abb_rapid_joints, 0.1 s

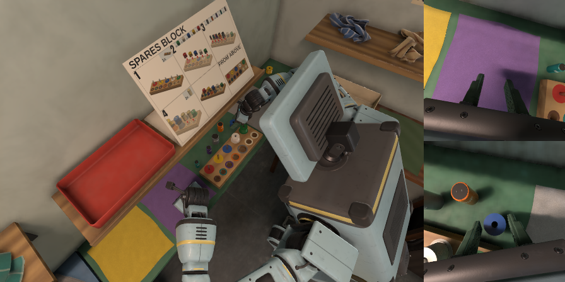R joints 129 43 -96 109 -107 68 48, 589 -161 29, 40 16 -90, 37 -93 0, 49. L joints 140 68 -100 122 73 -71 -126, 547 306 84, 50 -5 -86, -8 -100 1, 38. Torso joints 268. Base. Camera 235 456 969, 35 -41 -84, -82 -57 -6
T_ROB_R: MoveAbsJ [129.5,43.3,-96.2,108.6,-107.1,67.8,47.7], vmax, fine, tool0;
T_ROB_R: g_MoveTo 48.9;
T_ROB_L: MoveAbsJ [140.2,67.5,-99.8,122.1,73.2,-70.5,-126.4], vmax, fine, tool0;
T_ROB_L: g_MoveTo 38.2;
Set_torso [268.4];
Set_base [0.0,0.0,0.0];

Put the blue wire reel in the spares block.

T_ROB_R: MoveAbsJ [129.0,43.3,-96.3,108.5,-107.3,67.7,47.8], vmax, fine, tool0;
